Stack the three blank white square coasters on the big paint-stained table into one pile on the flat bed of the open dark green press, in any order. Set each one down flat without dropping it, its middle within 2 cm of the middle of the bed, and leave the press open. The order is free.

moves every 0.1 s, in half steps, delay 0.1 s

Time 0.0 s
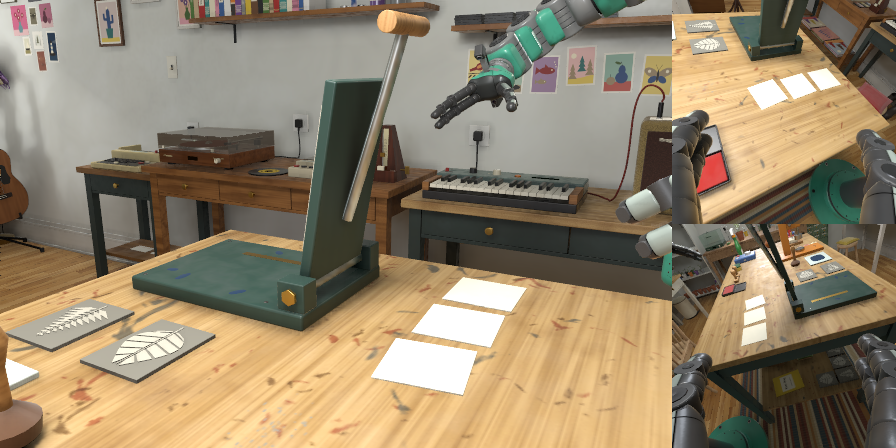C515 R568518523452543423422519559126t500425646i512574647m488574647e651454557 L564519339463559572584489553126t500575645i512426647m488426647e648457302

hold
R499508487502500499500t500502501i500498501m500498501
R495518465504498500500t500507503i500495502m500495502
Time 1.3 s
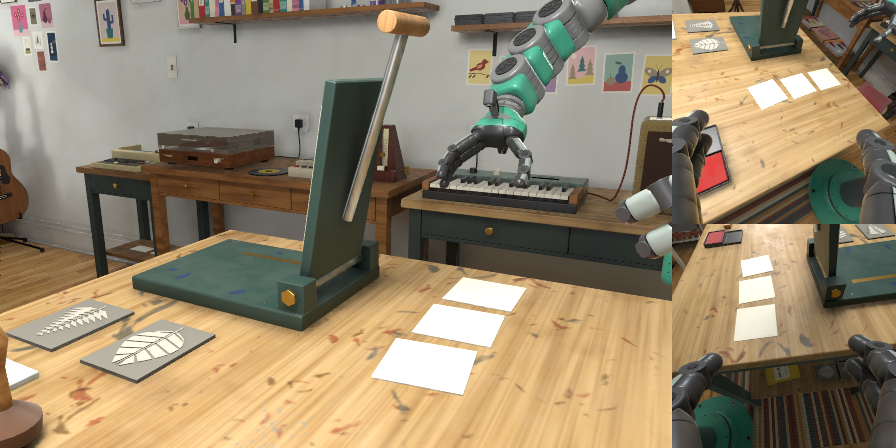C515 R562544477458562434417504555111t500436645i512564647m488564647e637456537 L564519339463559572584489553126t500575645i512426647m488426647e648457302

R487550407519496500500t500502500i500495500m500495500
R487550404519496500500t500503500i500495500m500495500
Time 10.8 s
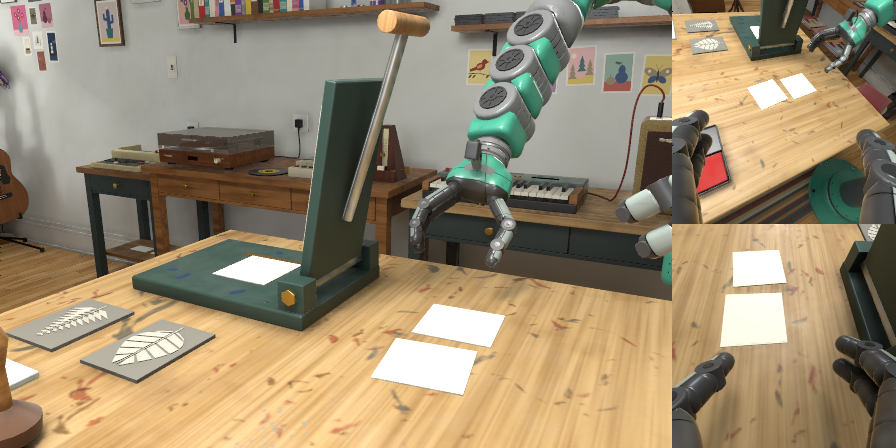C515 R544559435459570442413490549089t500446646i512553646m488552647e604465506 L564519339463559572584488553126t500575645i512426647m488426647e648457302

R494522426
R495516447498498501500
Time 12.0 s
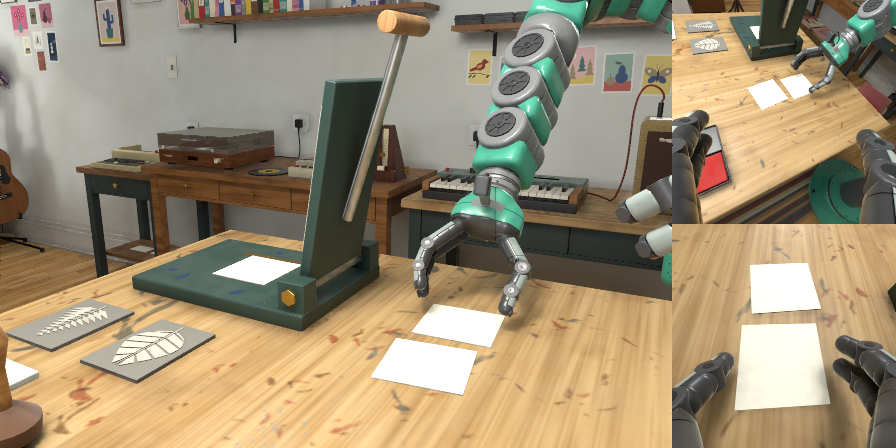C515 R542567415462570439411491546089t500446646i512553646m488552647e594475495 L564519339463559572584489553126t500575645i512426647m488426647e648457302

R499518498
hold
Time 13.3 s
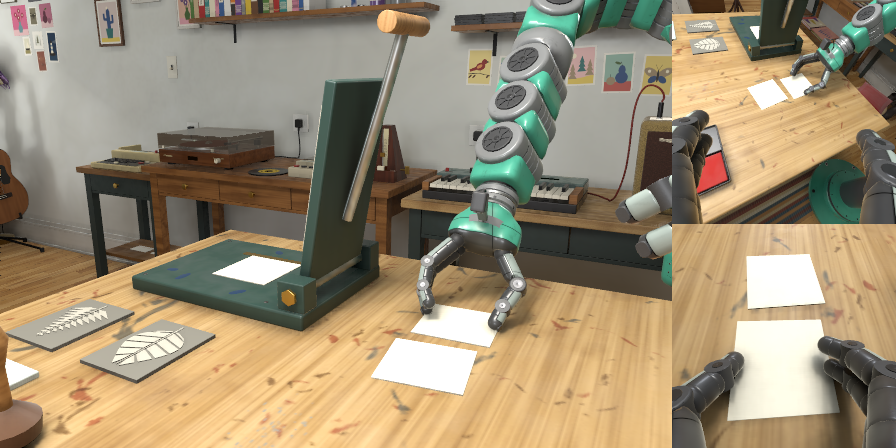C515 R541571414461570440412491546067t500455646i512536646m488544647e592479495 L564519339463559572584489553126t500575645i512426647m488426647e648457302

hold
R501480502
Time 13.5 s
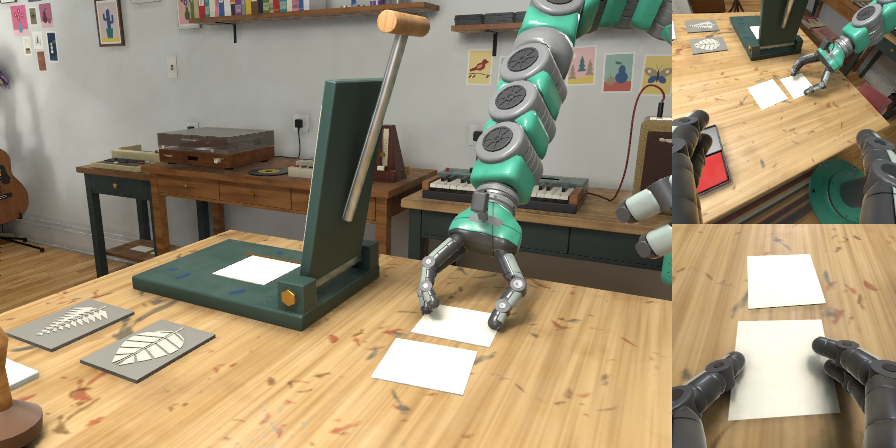C515 R541571414461570440412491546065t500456646i512532645m488544647e592479495 L564519339463559572584489553126t500575645i512426647m488426647e648457302

R504458510
R509448537
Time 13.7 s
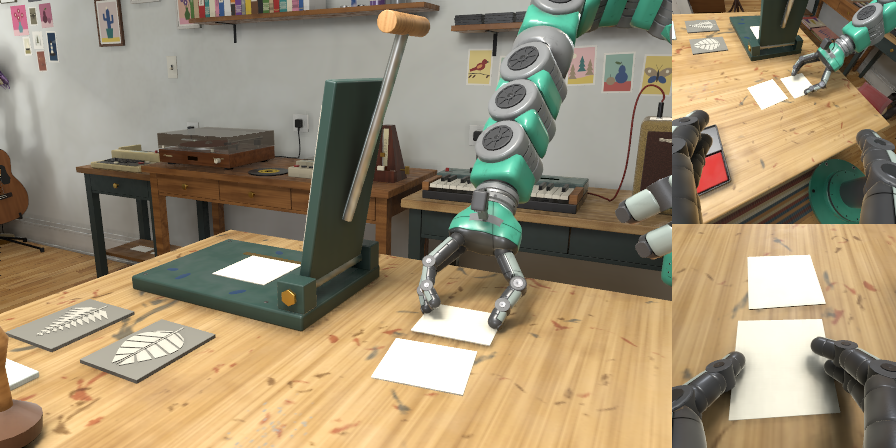C515 R541570414461570440412491546065t500456646i512531645m488545647e593477495 L564519339463559572584488553126t500575645i512426647m488426647e648457302

R513452570500502500500
R519460590500504500500
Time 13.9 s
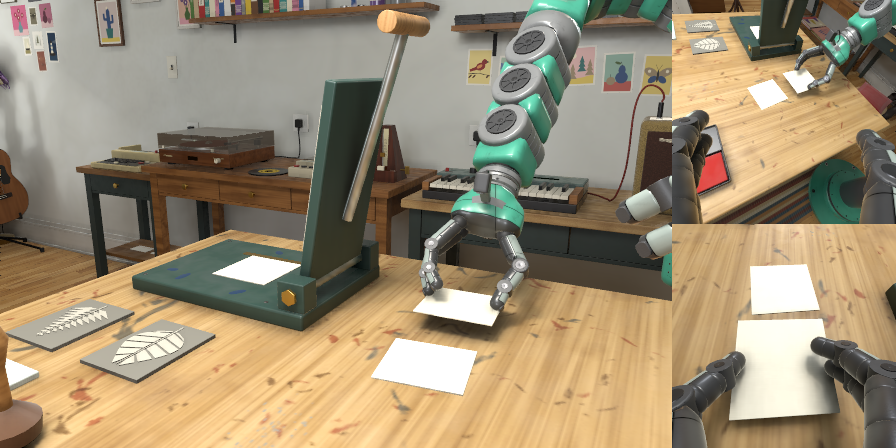C515 R542564418461570440412490546064t500456646i512531645m488545647e596471496 L564519339463559572584488553126t500575645i512426647m488426647e648457302

R523470601500504500500
R520476608501504497500e554464556
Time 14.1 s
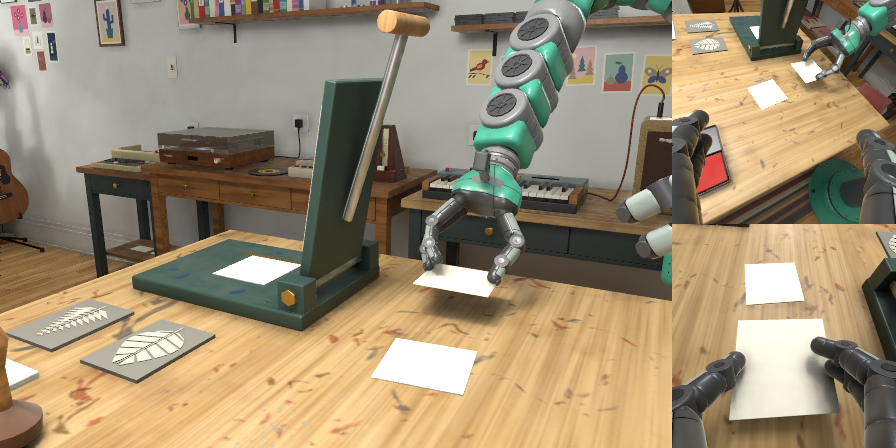C515 R544559427459569441413490548064t500456646i512531645m488545647e602467502 L564519339463559572584488552126t500575645i512426647m488426647e648457302

R510474610501504497500e549460547
R494474607499504498500e534466543
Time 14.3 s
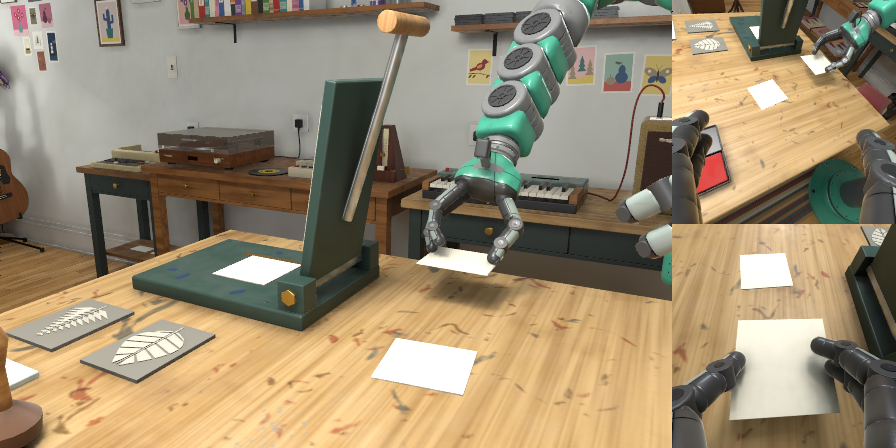C515 R546557439458570441414490549064t500456646i512531645m488545647e608463510 L564519339463559572584488553126t500575645i512426647m488426647e648457302

R474478606e514476538
R453486598502502499500
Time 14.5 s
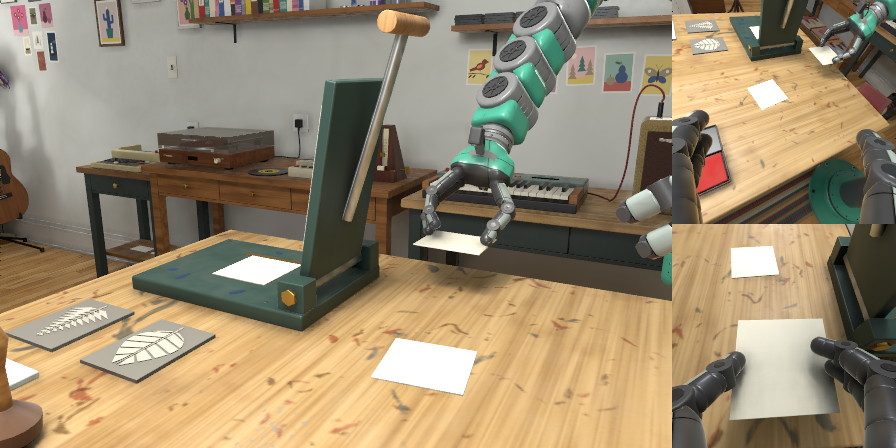C515 R546554450458569442414490551064t500456646i512531645m488545647e612460515 L564519339463559572584488553126t500575645i512426647m488426647e648457302

R438490589
R422492579
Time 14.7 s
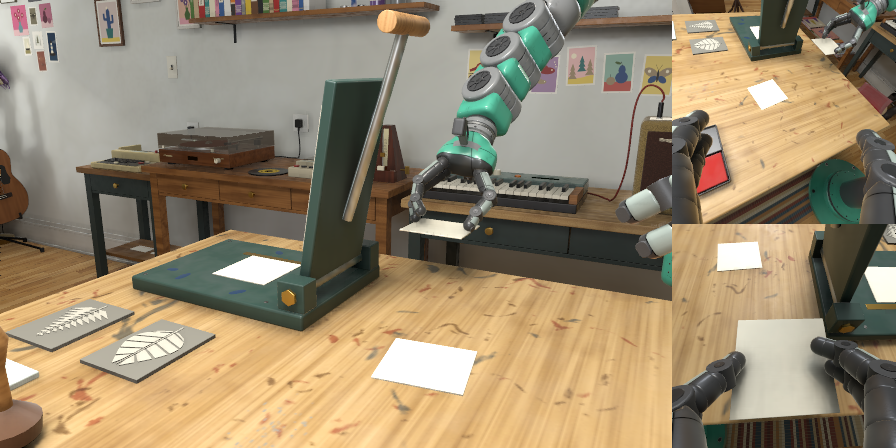C515 R541552461458570442415490551064t500456646i512531645m488545647e612458518 L564519339463559572584489553126t500575645i512426647m488426647e648457302

R414498570500502500500
R407500558
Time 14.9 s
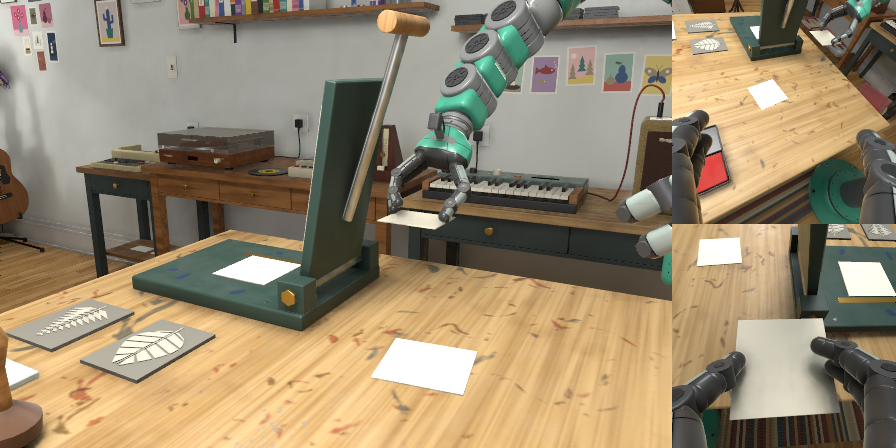C515 R533551470458570442415491551064t500456646i512531645m488545647e606458520 L564519339463559572584489553126t500575645i512426647m488426647e648457302

R400502548
R394506534
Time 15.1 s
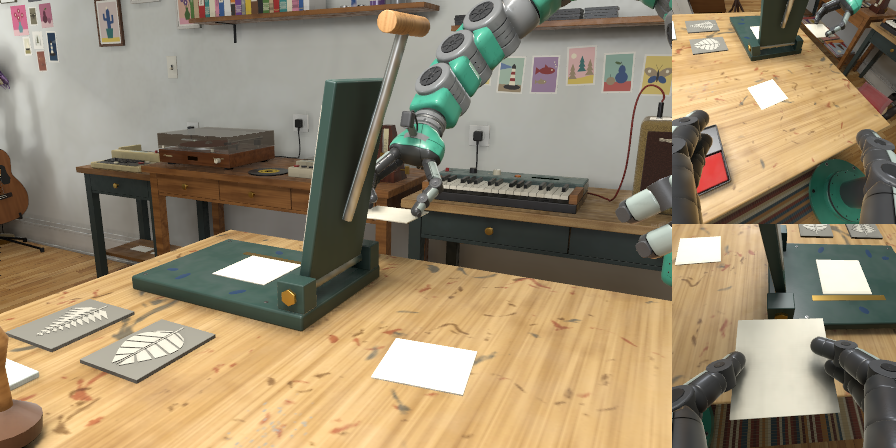C515 R523551476458570442414491551064t500456646i512531645m488545647e599460521 L564519339463559572584489553126t500575645i512426647m488426647e648457302

R393508517
R395510490
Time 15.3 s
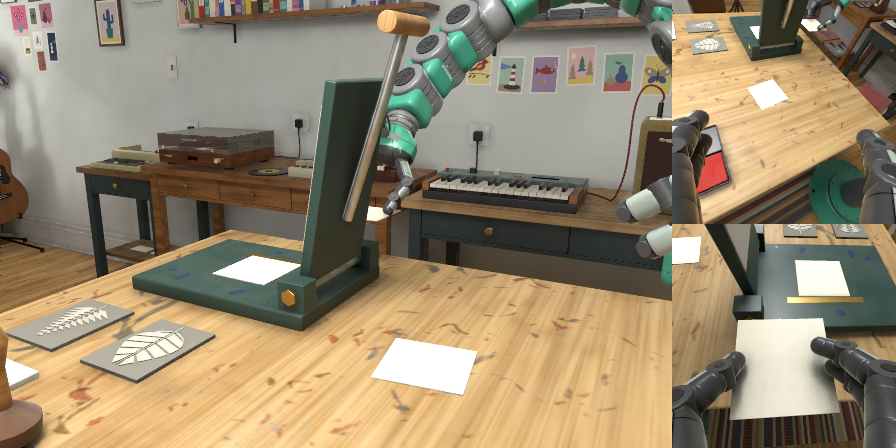C515 R512552481459571442414491551064t500456646i512531645m488545647e590463521 L564519339463559572584489553126t500575645i512426647m488426647e648457302

R398514465
R410514439
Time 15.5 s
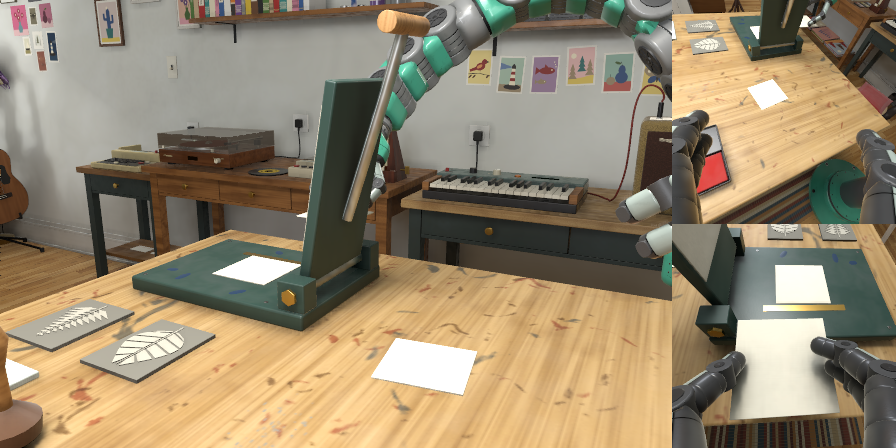C515 R500553480459571442414492551064t500456646i512531645m488545647e581467518 L564519339463559572584489553126t500575645i512426647m488426647e648457302

R423516423
R433516412
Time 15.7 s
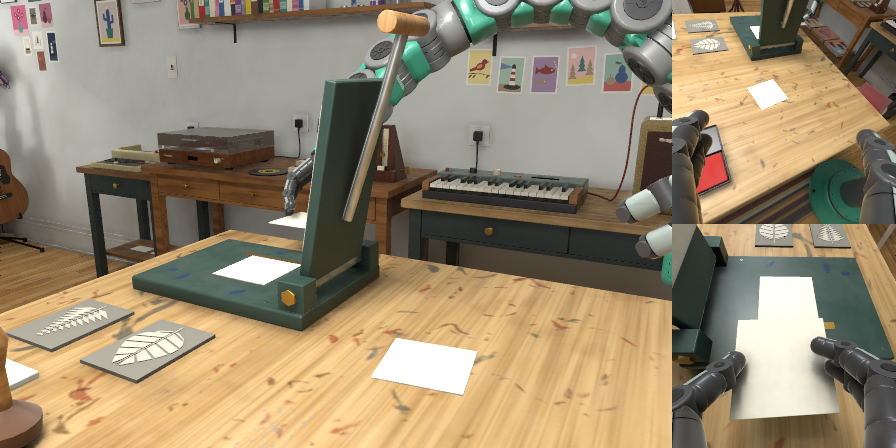C515 R490554474459571442414491551064t500456646i512531645m488545647e573471511 L564519339463559572584489553126t500575645i512426647m488426647e648457302

R438518412
R448526424
